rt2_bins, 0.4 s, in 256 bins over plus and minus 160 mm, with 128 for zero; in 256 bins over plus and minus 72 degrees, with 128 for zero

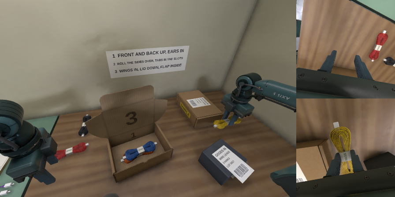R 417 -497 93, -2 0 -100, -100 -8 2, 26. L 346 207 152, 0 0 -100, 99 16 0, 48. Base. Camera 113 -22 535, 77 -20 -60, -25 -97 0

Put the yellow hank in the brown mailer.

0 126 191 160 128 128 132 218 128 128 128 128 128 128 144 128 128 128
